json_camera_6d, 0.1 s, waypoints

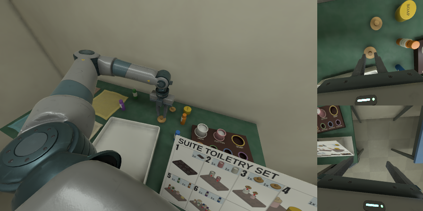R 572 247 78, 0 70 72, 82 41 -39, 128. L 19 59 700, 0 70 72, 92 28 -27, 32. Base. Head 34 46. Camera 602, 0 -70 -72
{"right": {"position": [0.572, 0.247, 0.078], "rotation": [0.566, -0.592, 0.575, 0.825, 0.407, -0.393], "gripper": 0.128}, "left": {"position": [0.019, 0.059, 0.700], "rotation": [0.389, -0.660, 0.642, 0.921, 0.279, -0.271], "gripper": 0.032}, "base": [0.000, 0.000, 0.000], "head": [0.601, 0.800]}

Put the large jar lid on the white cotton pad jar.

{"right": {"position": [0.572, 0.248, 0.078], "rotation": [0.566, -0.592, 0.574, 0.825, 0.407, -0.393], "gripper": 0.128}, "left": {"position": [0.019, 0.069, 0.710], "rotation": [0.382, -0.665, 0.642, 0.924, 0.274, -0.266], "gripper": 0.032}, "base": [0.000, 0.000, -0.001], "head": [0.598, 0.800]}
